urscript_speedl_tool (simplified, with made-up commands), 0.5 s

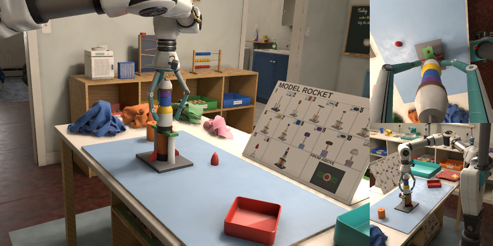R -54 288 1092, 0 100 0, -99 0 16, 61, tips 0 -37 200, 32 18 200, -32 18 200. Camera 456, 1 27 96, 100 -4 0

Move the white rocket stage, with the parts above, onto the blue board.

speedl(in_tool([-0.001, -0.001, 0.000, 0.00, 0.00, 0.00]), a=5)
rq_move(184)
set_thumb([0.000, 0.013, 0.000])
set_index([-0.011, -0.006, 0.000])
set_middle([0.011, -0.004, 0.000])
